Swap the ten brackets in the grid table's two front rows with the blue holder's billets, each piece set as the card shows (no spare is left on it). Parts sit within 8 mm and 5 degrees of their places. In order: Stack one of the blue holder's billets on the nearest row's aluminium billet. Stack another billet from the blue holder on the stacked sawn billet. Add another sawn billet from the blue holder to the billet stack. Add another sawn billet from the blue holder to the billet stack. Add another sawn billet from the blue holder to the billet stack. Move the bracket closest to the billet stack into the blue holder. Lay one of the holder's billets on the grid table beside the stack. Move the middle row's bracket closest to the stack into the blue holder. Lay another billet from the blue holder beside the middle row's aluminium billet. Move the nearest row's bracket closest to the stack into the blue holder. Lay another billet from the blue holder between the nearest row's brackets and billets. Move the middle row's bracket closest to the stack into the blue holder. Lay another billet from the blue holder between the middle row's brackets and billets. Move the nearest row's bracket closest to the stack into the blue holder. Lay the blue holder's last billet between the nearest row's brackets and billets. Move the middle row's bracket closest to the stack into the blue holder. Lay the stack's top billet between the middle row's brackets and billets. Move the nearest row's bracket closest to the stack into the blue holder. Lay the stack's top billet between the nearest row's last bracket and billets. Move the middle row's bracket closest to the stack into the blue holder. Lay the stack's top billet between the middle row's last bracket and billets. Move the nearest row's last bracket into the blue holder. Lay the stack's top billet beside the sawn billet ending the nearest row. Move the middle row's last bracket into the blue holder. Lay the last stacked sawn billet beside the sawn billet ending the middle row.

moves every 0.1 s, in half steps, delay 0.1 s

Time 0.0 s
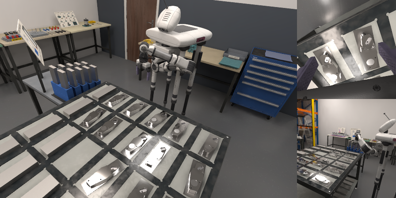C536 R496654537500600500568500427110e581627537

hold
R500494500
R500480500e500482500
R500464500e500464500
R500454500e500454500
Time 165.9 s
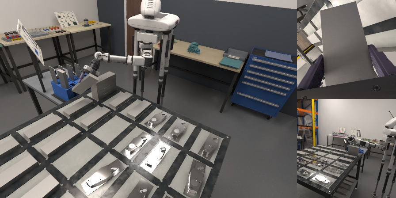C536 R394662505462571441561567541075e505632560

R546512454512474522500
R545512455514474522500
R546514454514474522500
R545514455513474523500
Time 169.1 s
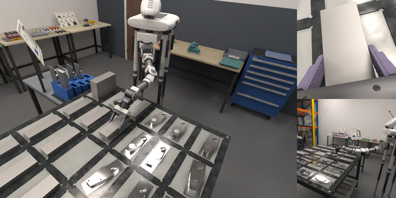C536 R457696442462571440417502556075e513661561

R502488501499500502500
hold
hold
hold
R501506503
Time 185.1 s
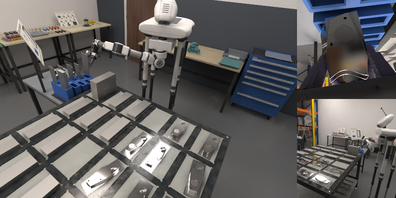C536 R356673621463570439587503451068e441622596

R482510517495510497500
R489502505
R497500501499502502500
hold
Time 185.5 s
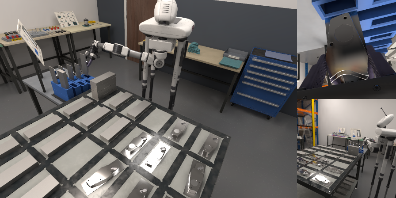C536 R352676625461570440584499445068e441624599

hold
hold
hold
R501496498
hold
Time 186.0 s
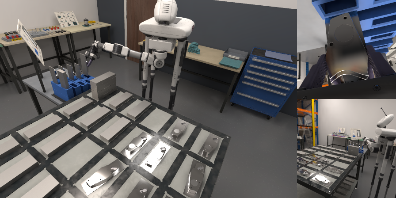C536 R352676624460570440583500445068e441624599

R500496500
hold
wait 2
R502498501500500500500
R504500501501502498500
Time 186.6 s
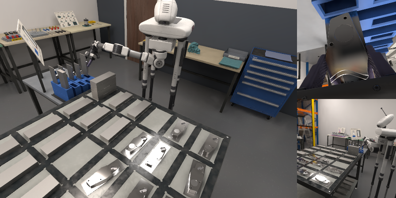C536 R352676624460570440583500445068e441624599

R503506499
R500512500
R501520503
R500522500
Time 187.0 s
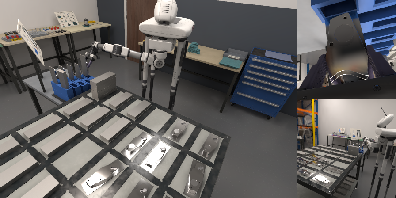C536 R352679624461571441583500444068e440625598

R498520496
R497520493
R498528496
R502538501
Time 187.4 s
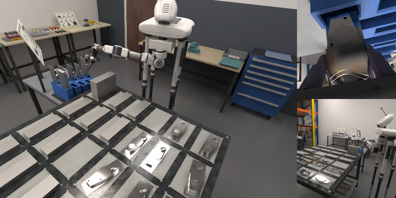C536 R352685623461571441583500444068e440628598

R502544504
R504544505
R503538502
R503526502
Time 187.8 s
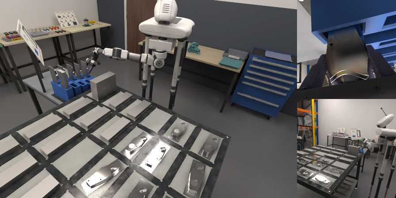C536 R352695624460570441583500444068e439633599

hold
R501500503
hold
hold
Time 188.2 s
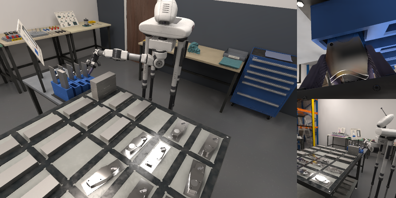C536 R352697624460570441583500444068e439634599

R502500501500500500514
hold
hold
hold
R500500500
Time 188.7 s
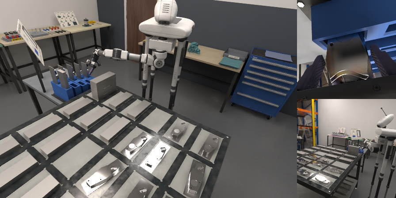C536 R352697624460570441583500444082e439634599

R502494504
R508486513
R517472526
R524456533
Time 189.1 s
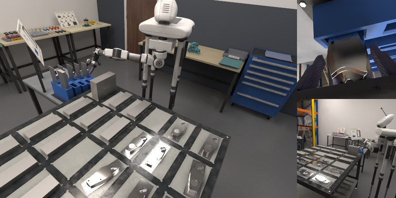C536 R354694627460570441583500444082e439632600

R534438528
R542422516500500500514
R543412497
R541410479
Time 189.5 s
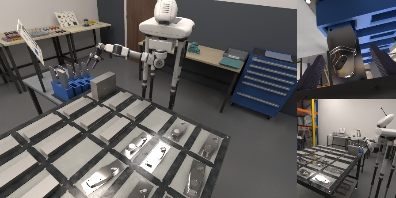C536 R362678631460570441583500444088e441621597

R532414456
R524424436
R510442417
R497460404
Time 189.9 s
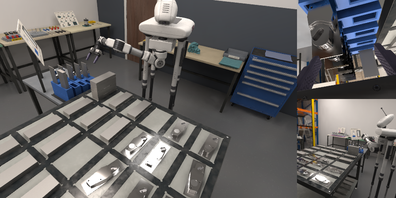C536 R368662618460570441583500444096e446609583

R488476396
R483486397e521496430
R477496398e514520430
R472506399500498500500e512528436
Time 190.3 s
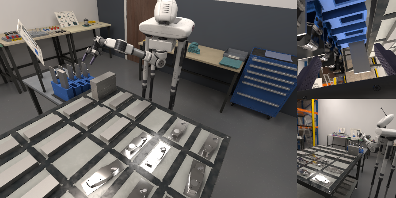C536 R365659596460570441583500444096e451608567

R466514400
R462518402
R460522405
R455528409
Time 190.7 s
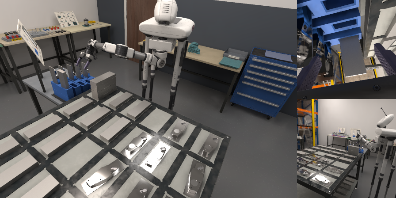C536 R357662574461570440583499445096e453613558

R449532415
R446530420
R449528436
R456524454
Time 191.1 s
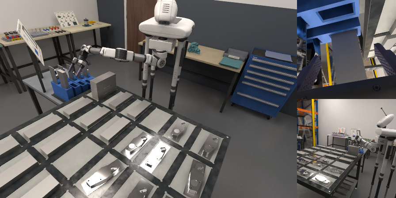C536 R346669557461570440584499445096e451620557

R467516470
R480510484
R490504493
hold
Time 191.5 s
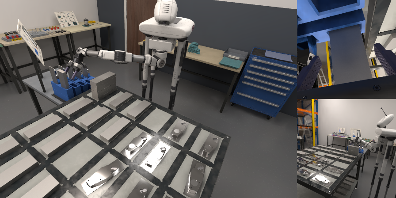C536 R341671552461570440583499445096e449623559

hold
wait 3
R501500503
hold
R499500502
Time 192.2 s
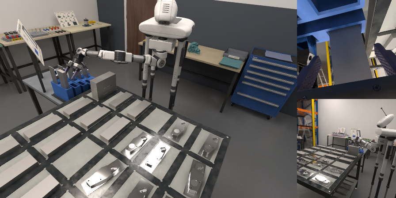C536 R341671552461570440583500445096e449623559

hold
hold
R493512488
R487526477
R478538468
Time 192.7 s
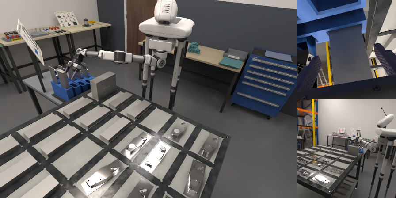C536 R340674550461570440583499445096e449625559

R476540467
R480536472
R486524478
R493512488
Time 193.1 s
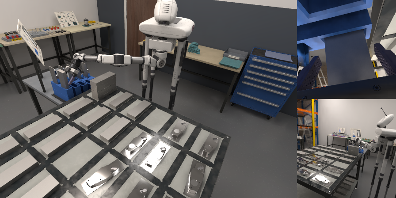C536 R336681544461570440583499445096e447632561

hold
R500500500
R500500500500500500460
R500500500500500500460
R500500500500500500460
hold
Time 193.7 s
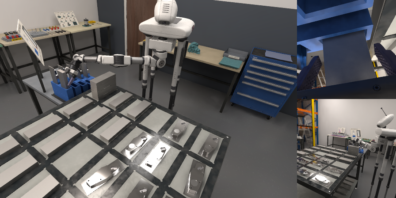C536 R336682543461570440583499445094e446632561

R500500500500500500460
R499500502500500500460
R499498502500500500490
R499480502500500500490
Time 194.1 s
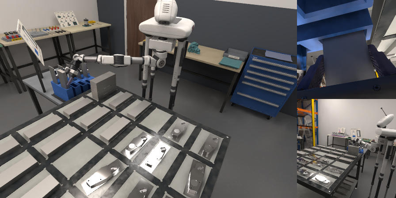C536 R336682543461570440583499445075e446632561

R499458502500500500490
R500424500
R503398502
R502406501
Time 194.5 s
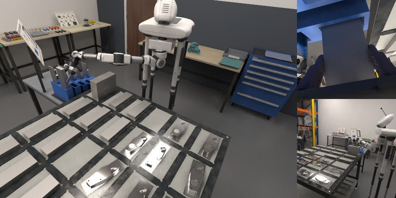C536 R336670543461571441583499445075e447626562

R501432503
R502464501
hold
hold
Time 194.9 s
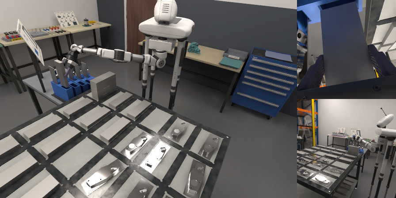C536 R336661544461571441583499445075e447623564

hold
hold
hold
R502490501
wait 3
R508488498498498503500
